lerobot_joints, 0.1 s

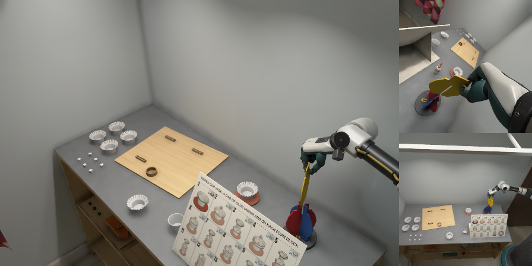R joints 17 71 76 81 -60 -18, 467 -632 281, 11 2 -99, 99 5 11, 0, tips 15 38 124, 18 51 125, 6 44 69, -9 40 62, -20 38 55. Torso joints 431. Base. Camera 86 286 1117, 55 -60 -58, -77 -64 -6
{"j1.pos": 16.6, "j2.pos": 71.4, "j3.pos": 76.2, "j4.pos": 81.3, "j5.pos": -60.2, "j6.pos": -18.3, "grip.pos": 0, "thumb_x.pos": 15.1, "thumb_y.pos": 37.7, "thumb_z.pos": 124.0, "index_x.pos": 17.5, "index_y.pos": 50.7, "index_z.pos": 125.5, "middle_x.pos": 6.5, "middle_y.pos": 43.5, "middle_z.pos": 68.9, "ring_x.pos": -9.4, "ring_y.pos": 39.7, "ring_z.pos": 61.6, "little_x.pos": -20.0, "little_y.pos": 38.0, "little_z.pos": 55.2, "t1.pos": 430.6, "forward.pos": 0.0, "left.pos": 0.0, "turn_left.pos": 0.0}

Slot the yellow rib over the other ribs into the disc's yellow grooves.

{"j1.pos": 16.1, "j2.pos": 71.0, "j3.pos": 76.0, "j4.pos": 81.2, "j5.pos": -59.7, "j6.pos": -18.6, "grip.pos": 0, "thumb_x.pos": 16.6, "thumb_y.pos": 46.8, "thumb_z.pos": 120.9, "index_x.pos": 18.6, "index_y.pos": 41.1, "index_z.pos": 122.5, "middle_x.pos": 6.5, "middle_y.pos": 43.5, "middle_z.pos": 68.9, "ring_x.pos": -9.6, "ring_y.pos": 39.9, "ring_z.pos": 61.6, "little_x.pos": -19.3, "little_y.pos": 37.9, "little_z.pos": 55.1, "t1.pos": 430.7, "forward.pos": 0.1, "left.pos": 0.0, "turn_left.pos": 0.0}
